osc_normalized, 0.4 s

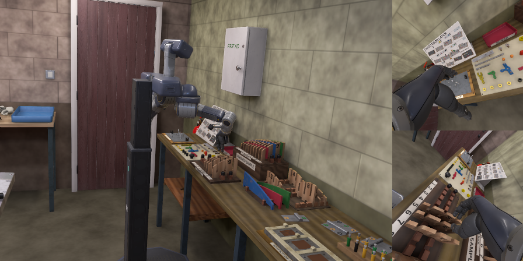R 373 -18 148, 14 -1 -99, 4 100 0, 17, tips 15 31 124, 24 63 125, 6 63 126, -10 40 66, -21 39 60. L 220 611 288, -1 0 -100, -97 -26 1, 96, tips 15 12 123, 21 -106 124, 4 -106 125, -13 -107 122, -28 -104 102. Base. Camera -466 -1918 710, 33 92 -22, 95 -32 7

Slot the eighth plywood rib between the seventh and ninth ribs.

[0.304, -0.515, 0.030, -0.015, -0.029, -0.424, 0.64, 0.000, 0.000, 0.000, 0.000, 0.000, 0.000, 0.000, 0.000, 0.000, 0.000, 0.000, 0.000, 0.000, 0.000, 0.000, 0.003, -0.002, 0.001, 0.000, 0.000, 0.000, -1.00, 0.000, 0.000, 0.000, 0.000, 0.000, 0.000, 0.000, 0.000, 0.000, 0.000, 0.000, 0.000, 0.000, 0.000, 0.000, 0.000, 0.000, 0.000]
